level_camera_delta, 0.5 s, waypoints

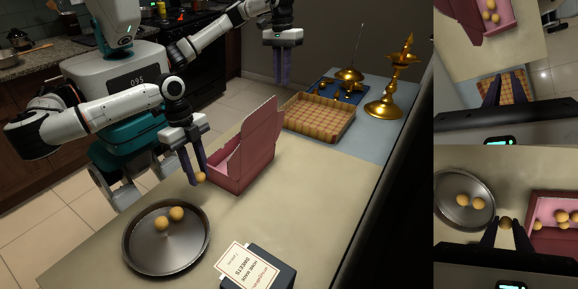R -75 515 535, 19 97 -19, 70 0 72, 35. L 207 396 873, 6 99 -14, -65 15 74, 23. Camera 613, -3 60 80, 100 5 0

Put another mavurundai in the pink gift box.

R570511592500490500498 L500500500
